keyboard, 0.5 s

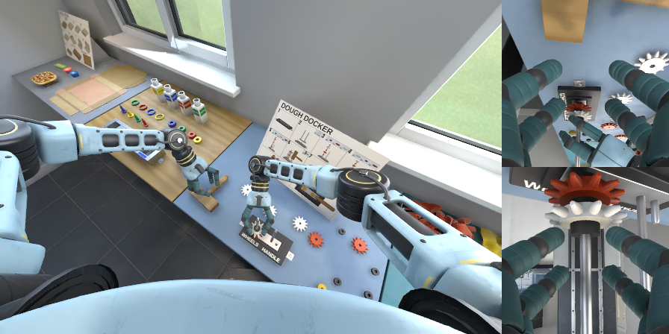R 22 622 166, -7 59 -80, 100 -1 -9, 31, tips 19 -24 131, 19 24 131, -19 22 131, -19 -22 131. L -155 584 308, 35 91 -24, 55 0 83, 35, tips 18 26 131, 19 -26 131, -19 -25 131, -19 25 131. Base. Camera 704, 0 83 56, 100 0 0

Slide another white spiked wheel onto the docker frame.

R> d2 r24 w19 L> d22 f6 s5 e2 l1 z22 thumb 0 11 0 index 0 -12 0 middle 0 -12 0 ring 0 11 -1
